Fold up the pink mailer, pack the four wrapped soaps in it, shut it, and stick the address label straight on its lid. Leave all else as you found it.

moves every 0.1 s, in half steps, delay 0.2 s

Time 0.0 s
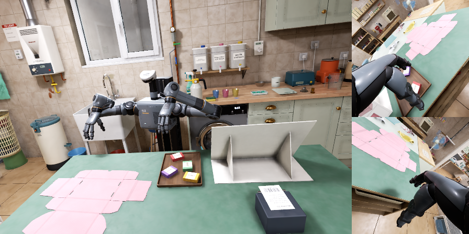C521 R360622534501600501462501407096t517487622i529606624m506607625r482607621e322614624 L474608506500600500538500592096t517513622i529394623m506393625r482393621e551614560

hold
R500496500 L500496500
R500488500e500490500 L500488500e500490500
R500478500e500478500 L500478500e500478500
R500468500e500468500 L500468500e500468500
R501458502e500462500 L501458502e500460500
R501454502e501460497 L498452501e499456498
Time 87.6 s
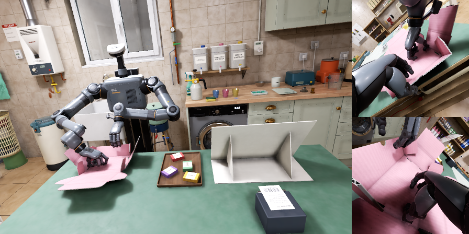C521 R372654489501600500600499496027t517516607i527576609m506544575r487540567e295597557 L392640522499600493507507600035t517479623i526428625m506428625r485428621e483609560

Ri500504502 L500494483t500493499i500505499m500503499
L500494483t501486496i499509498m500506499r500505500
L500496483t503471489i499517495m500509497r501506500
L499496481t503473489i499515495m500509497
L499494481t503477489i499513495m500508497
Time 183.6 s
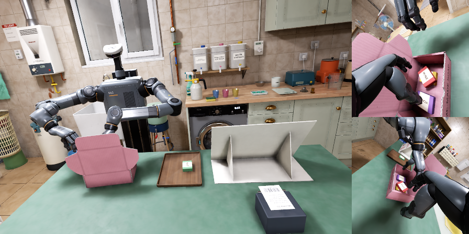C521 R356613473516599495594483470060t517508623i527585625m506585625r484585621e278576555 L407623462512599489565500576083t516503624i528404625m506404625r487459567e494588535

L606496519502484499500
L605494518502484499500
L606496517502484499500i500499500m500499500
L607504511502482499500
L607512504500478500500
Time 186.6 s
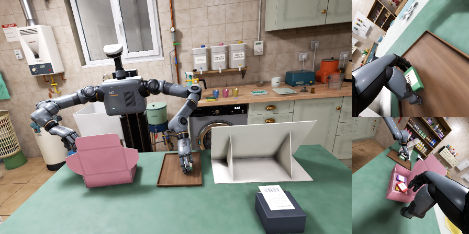C521 R356612473516599495594483470060t517508623i527585625m506585625r484585621e278576555 L499648466518598499500501600083t516503624i528403625m506404625r487459567e522583574

Lt501482501i499510501m500508500r500500497
Lt501482501i499511501m500509500
Lt500485500i499512501m500508500r500500497
Lt500488499m500509499r500500497
Lt500488499
Lt500486498i499511500m500512499r500500497
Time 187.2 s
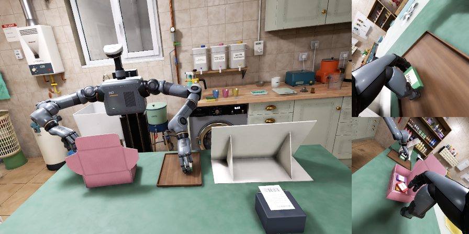C521 R356612473516599495594483470060t517508623i527585625m506585625r484585621e278576555 L499647465517598499500501600066t517491625i528408625m506408625r487459563e522583574

Lt500485498
Lt500484498i499512500m500513499r500500497
Lt501482498i499512500m500513499r500499497
L501498502
L501476502
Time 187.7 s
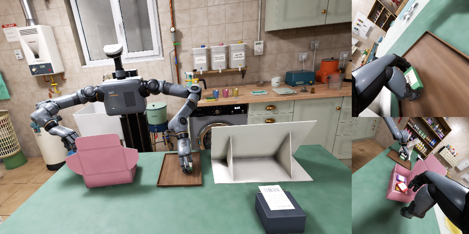C521 R356612473516599495594483470060t517508623i527585625m506585625r484585621e278576555 L499647465517598499501501600065t517491624i528410625m506410625r487459559e522583574

L503444501t501480498m500513498r500499499
L502414499e508448502
L500406500
L500438500
L500478500
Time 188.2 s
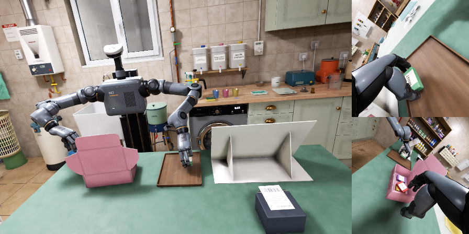C521 R356612473516599495594483470060t517508623i527585625m506585625r484585621e278576555 L500637466518598499501500600065t517492624i527411625m506411625r487458557e523577574

hold
hold
L455492502500512500500
L410484504500524500500
L391482505500528500500
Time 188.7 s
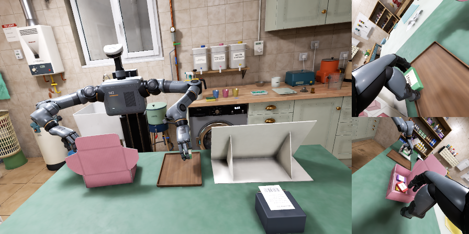C521 R356612473516599495594483470060t517508623i527585625m506585625r484585621e278576555 L500629466517598500501500600065t517492624i527411625m506411625r486458557e524572575

L393484503500528500500
L393484503500528500500
L396484504500528500500
L397484506501528502500
L396484504501528502500e478514454
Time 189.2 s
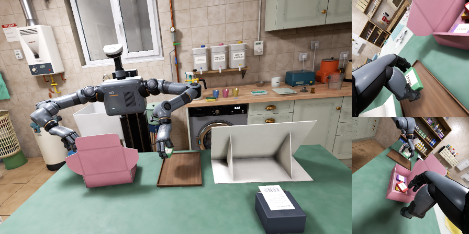C521 R356612473516599495594483470060t517508623i527585625m506585625r484585621e278576555 L473625467517598495525500597065t517492624i527411625m506411624r486458557e521577568

L395484502500528500500e472516449
L395488500500526500500e468518447
L397496491500526500500
L398504483498526501500
L398506476498524501500t502479498i500509500m500511499
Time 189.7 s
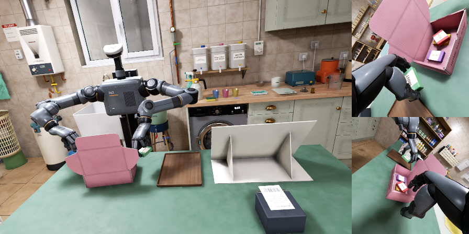C521 R356612473516599495594483470060t517508623i527585625m506585625r484585621e278576555 L444621467516598492549499587065t517492624i527411625m506411624r486458557e514582554

L402510475500524500500
L420524482500520500500
L442542489499514503500
L469562494499508503500
L493576500
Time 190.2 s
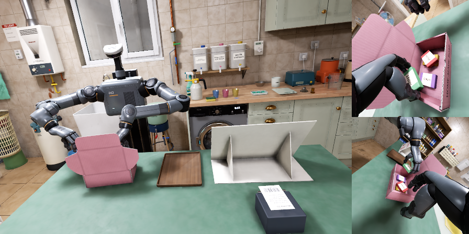C521 R356612473516599495594483470060t517508623i527585625m506585625r484585621e278576555 L417625462514598489567499574065t517492624i527411625m506411625r486458557e499588539

L501572502
L501556502t501484499i500507500m500509499
L500530500t500495500i500502500m500503500
Lt500501500i500499500m500499500
Lt500501500
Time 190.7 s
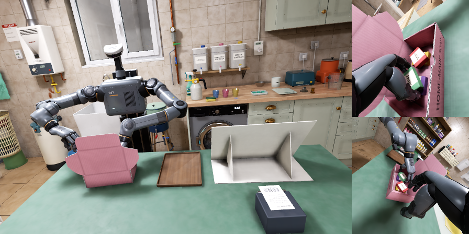C521 R356612473516599495594483470060t517508623i527585625m506585625r484585621e278576555 L414643461513599489570499572065t517493624i527411625m506411625r486458557e495597540

L501500502
Li500499500m500499500
Lt500502500i500497500m500497500
Li500497500m500497500
Lt500503500i500497500m500497500
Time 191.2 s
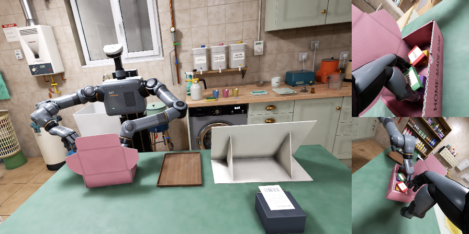C521 R356612473516599495594483470060t517508623i527585625m506585625r484585621e278576555 L414644461512599488570500572069t517495624i528410625m506409625r486458557e495597540

Lt500505500r500501504
Lr500502506
Lr500502507
Lt500503500i500498500m500497500r500501506
Lr500500504
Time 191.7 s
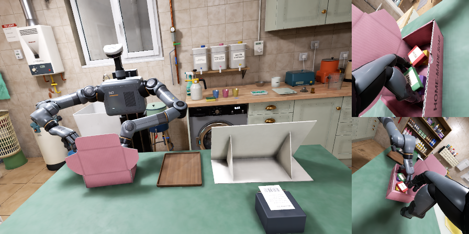C521 R356612473516599495594483470060t517508623i527585625m506585625r484585621e278576555 L414644461512599488570500572078t517500624i528406625m506406625r487460562e495597540

Li500498500m500498500r500500503
hold
hold
L500468500e505480494
L500434500e509464489
L502412499
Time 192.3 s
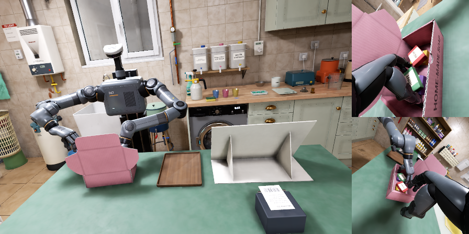C521 R356612473516599495594483470060t517508623i527585625m506585625r484585621e278576555 L414643461513599488570500572083t516503624i528404625m506403625r487460567e495596540

L506410501t500498500i500502500m500502500
L527430511501508504500t500496501
L551458521501516509500t500499500i500501500
L566472525504520512500t500499500
L570476527505520514500t500493500i500503500m500504500r500500498
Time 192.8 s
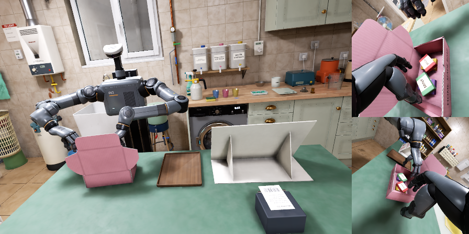C521 R356613473516599495594483470060t517508623i527585625m506585625r484585621e278576555 L417622463510599488573502569079t517500624i528405625m506405625r487460567e502586542

L570478527505520514500t500498500i500504500m500505500r500500501
L567480527504522512500t500498500i500504500m500505500r500500501
L567480527504522512500t500499499i500504500m500504500r500500501
L569480525505520514500i500504500m500505500
L569478525505520514500t500497500i500504500
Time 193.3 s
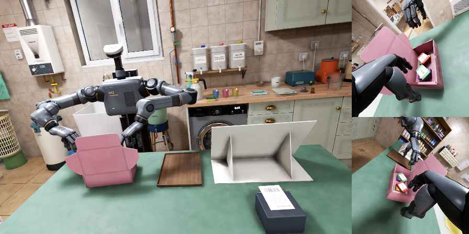C521 R356612473516599495594483470060t517508623i527585625m506585625r484585621e278576555 L435616470496599489584509553071t517497624i528409625m506410625r487460567e516579557

L565480523504520512500t500499500i500499500m500501500
L540488516503514508500t500493500i500502500m500503500r500500499
Lt500499500m500501500r500499500
Lt500496500m500503500r500500499
Lt501489500i500507500m500506499r500500498
